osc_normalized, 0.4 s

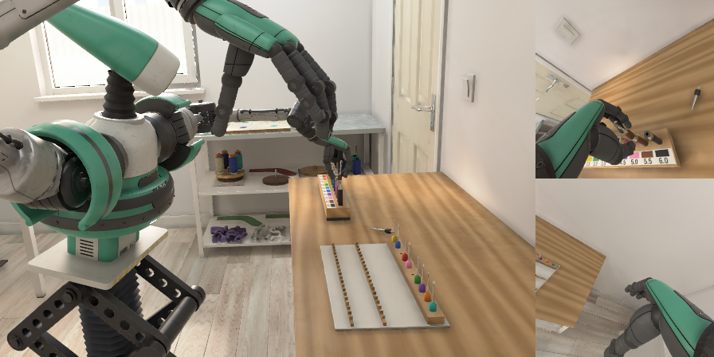R 482 -387 435, 0 0 -100, 100 0 0, 96, tips 15 -12 123, 21 106 124, 4 106 125, -13 107 122, -28 104 102. L 466 493 129, 4 4 -100, -85 -52 -5, 22, tips 15 -29 124, 24 -65 125, 6 -65 125, -10 -40 66, -21 -39 60. Base. Camera 603 -880 522, -24 93 -28, 97 24 -5

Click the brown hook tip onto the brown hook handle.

[0.000, 0.000, 0.000, 0.000, 0.000, 0.000, -1.00, 0.000, 0.000, 0.000, 0.000, 0.000, 0.000, 0.000, 0.000, 0.000, 0.000, 0.000, 0.000, 0.000, 0.000, 0.000, 0.017, -0.011, 0.008, 0.000, 0.000, 0.014, 0.56, 0.000, 0.000, 0.000, 0.000, 0.000, 0.000, 0.000, 0.000, 0.000, 0.000, 0.000, 0.000, 0.000, 0.000, 0.000, 0.000, 0.000, 0.000]
